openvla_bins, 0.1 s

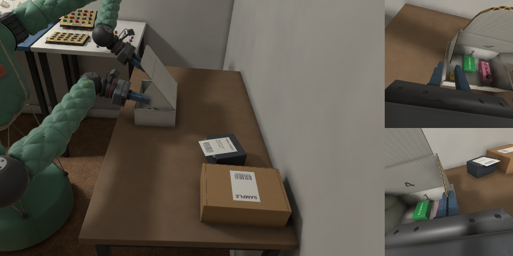R -174 -109 1088, 95 25 21, 1 60 -80, 2. L -210 -267 1250, 75 53 39, -3 62 -79, 27. Base. Camera 704, 9 -79 -60

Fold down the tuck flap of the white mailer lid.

128 127 128 128 128 128 1 131 113 131 133 137 150 85 128 128 128
